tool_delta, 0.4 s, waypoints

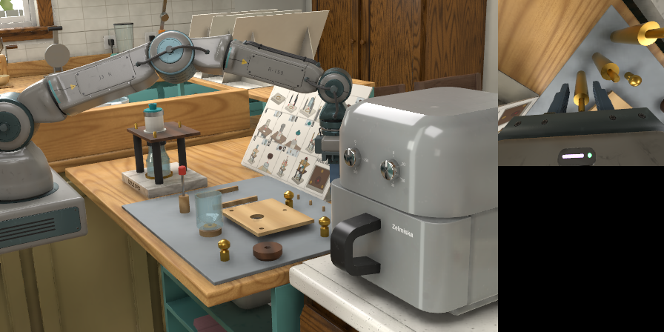R 174 450 1388, 1 100 0, -27 0 -96, 41. Base. Camera 1422, -1 27 96, 100 5 0

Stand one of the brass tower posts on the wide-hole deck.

R500500500500500500460 B500500500
